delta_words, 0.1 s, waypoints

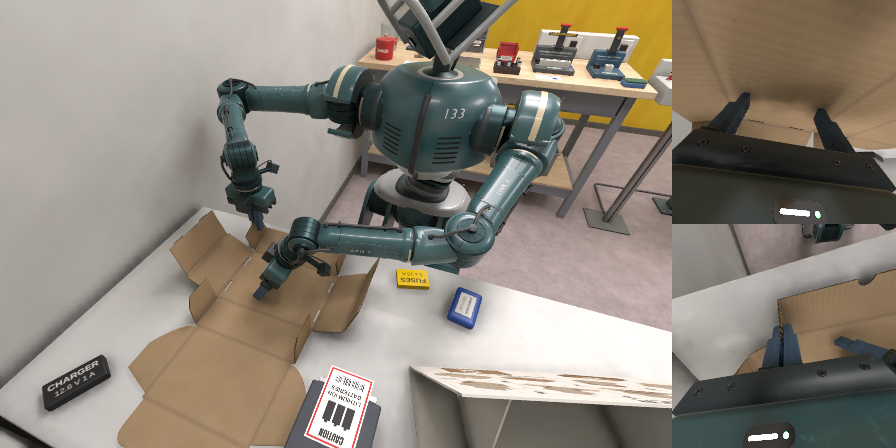R -206 561 634, 1 100 4, 93 1 -38, 2. L -161 610 492, -48 86 19, -36 0 -93, 90. Base. Camera 628, 0 66 75, 100 0 0

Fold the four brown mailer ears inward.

R left 16 up 9 near 42 tipnear 3 open 2 L right 2 down 14 away 3 tipright 1 open 1 B500500500
